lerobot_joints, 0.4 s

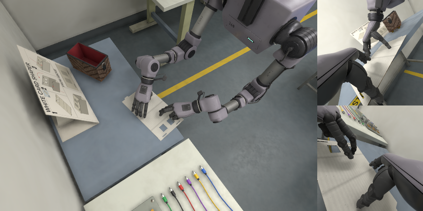R joints 25 -3 84 -155 74 141, 597 -48 21, 10 9 -99, 76 64 14, 96, tips 15 -13 123, 26 105 124, 5 106 125, -16 106 122, -40 102 103. L joints 0 -2 107 -147 53 142, 512 60 17, 38 -22 -90, -78 45 -44, 96, tips 15 12 123, 26 -105 124, 5 -106 125, -11 -40 66, -27 -37 60. Torso joints 375. Base. Camera 853 380 935, -30 -38 -87, -82 57 4
{"right_j1.pos": 25.4, "right_j2.pos": -3.4, "right_j3.pos": 83.6, "right_j4.pos": -155.4, "right_j5.pos": 73.6, "right_j6.pos": 141.2, "right_grip.pos": 100, "right_thumb_x.pos": 15.5, "right_thumb_y.pos": -12.5, "right_thumb_z.pos": 122.6, "right_index_x.pos": 25.9, "right_index_y.pos": 105.5, "right_index_z.pos": 124.4, "right_middle_x.pos": 5.0, "right_middle_y.pos": 106.4, "right_middle_z.pos": 125.3, "right_ring_x.pos": -16.1, "right_ring_y.pos": 106.2, "right_ring_z.pos": 121.7, "right_little_x.pos": -39.7, "right_little_y.pos": 102.0, "right_little_z.pos": 103.2, "left_j1.pos": -0.3, "left_j2.pos": -1.9, "left_j3.pos": 106.9, "left_j4.pos": -147.3, "left_j5.pos": 52.6, "left_j6.pos": 142.2, "left_grip.pos": 100, "left_thumb_x.pos": 15.1, "left_thumb_y.pos": 12.4, "left_thumb_z.pos": 123.0, "left_index_x.pos": 25.9, "left_index_y.pos": -105.5, "left_index_z.pos": 124.4, "left_middle_x.pos": 5.0, "left_middle_y.pos": -106.2, "left_middle_z.pos": 125.3, "left_ring_x.pos": -11.3, "left_ring_y.pos": -39.8, "left_ring_z.pos": 66.4, "left_little_x.pos": -27.0, "left_little_y.pos": -37.3, "left_little_z.pos": 59.6, "t1.pos": 374.6, "forward.pos": 0.0, "left.pos": 0.0, "turn_left.pos": 0.0}

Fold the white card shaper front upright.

{"right_j1.pos": 24.3, "right_j2.pos": -3.1, "right_j3.pos": 84.4, "right_j4.pos": -154.8, "right_j5.pos": 73.4, "right_j6.pos": 141.0, "right_grip.pos": 100, "right_thumb_x.pos": 16.2, "right_thumb_y.pos": -13.6, "right_thumb_z.pos": 122.4, "right_index_x.pos": 25.9, "right_index_y.pos": 105.4, "right_index_z.pos": 124.4, "right_middle_x.pos": 5.0, "right_middle_y.pos": 106.3, "right_middle_z.pos": 125.3, "right_ring_x.pos": -16.1, "right_ring_y.pos": 106.2, "right_ring_z.pos": 121.8, "right_little_x.pos": -39.7, "right_little_y.pos": 102.0, "right_little_z.pos": 103.2, "left_j1.pos": -0.4, "left_j2.pos": -1.9, "left_j3.pos": 107.0, "left_j4.pos": -147.3, "left_j5.pos": 52.7, "left_j6.pos": 142.3, "left_grip.pos": 100, "left_thumb_x.pos": 15.0, "left_thumb_y.pos": 12.0, "left_thumb_z.pos": 123.1, "left_index_x.pos": 25.9, "left_index_y.pos": -105.4, "left_index_z.pos": 124.4, "left_middle_x.pos": 5.0, "left_middle_y.pos": -106.2, "left_middle_z.pos": 125.3, "left_ring_x.pos": -11.1, "left_ring_y.pos": -39.2, "left_ring_z.pos": 67.2, "left_little_x.pos": -26.9, "left_little_y.pos": -37.3, "left_little_z.pos": 59.5, "t1.pos": 374.3, "forward.pos": 0.0, "left.pos": 0.0, "turn_left.pos": 0.0}
